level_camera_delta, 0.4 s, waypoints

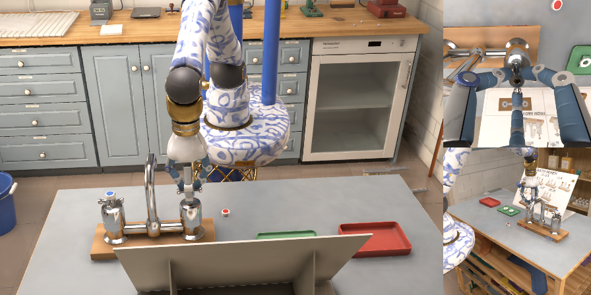R -79 620 869, 0 100 -1, 89 -1 -46, 28, tips 0 -16 144, 14 6 143, -30 18 146. Base. Camera 1616, 0 51 86, 100 1 0

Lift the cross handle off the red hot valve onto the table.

R514474514500500500485t500503499i492499497m513491496 B500500500
